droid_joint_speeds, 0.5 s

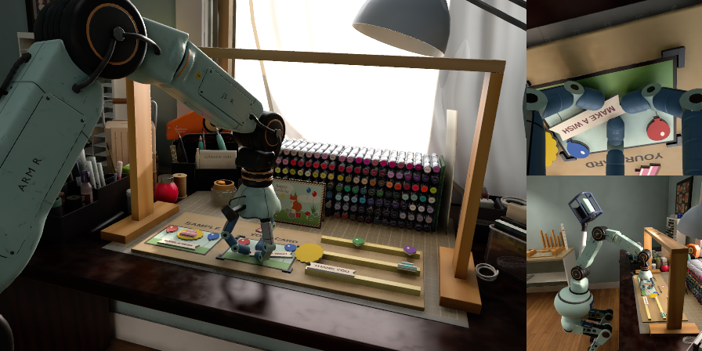R joints 21 16 92 6 59 -71, 487 -170 13, 0 0 -100, 68 74 0, 21, tips 0 -19 133, 14 8 130, -17 12 133. Torso joints 23. Base. Camera -275 -432 408, 91 30 -28, 32 -95 4

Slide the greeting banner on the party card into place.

[-0.01, -0.02, 0.01, 0.00, 0.01, 0.41, 0.96, 0.000, 0.000, 0.000, 0.000, 0.000, 0.000, 0.000, -0.002, -0.002, 0.000, 0.000, 0.000, 0.000]
